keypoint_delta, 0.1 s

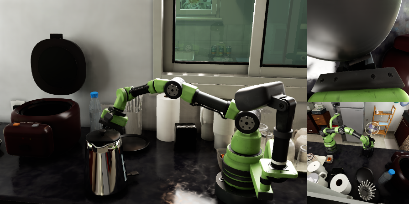R -180 487 1040, -40 89 -23, -92 -40 5, 27. Camera 638, 0 31 95, 100 0 0

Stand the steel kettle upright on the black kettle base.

R502479501473487497523509495
